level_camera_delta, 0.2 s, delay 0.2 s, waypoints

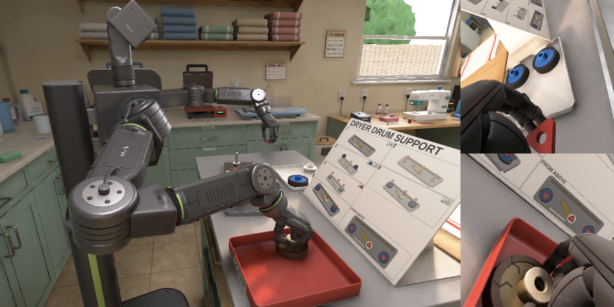R 146 410 542, 0 100 0, 100 0 3, 16, tips 14 20 91, 15 58 92, 5 38 53, -9 35 47, -18 35 43. L 168 322 1162, 0 100 0, -53 0 84, 29, tips 13 -19 104, 20 -60 106, 5 -61 105, -9 -36 47, -18 -35 43. Base. Camera 434, 0 31 95, 100 1 0

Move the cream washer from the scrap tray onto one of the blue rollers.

R500500500500498500506t499496500i499504500m500498506r500499505l500498505 L500500500500500500485t501490498i500504499m500504498r501501500l500500500 B500500500
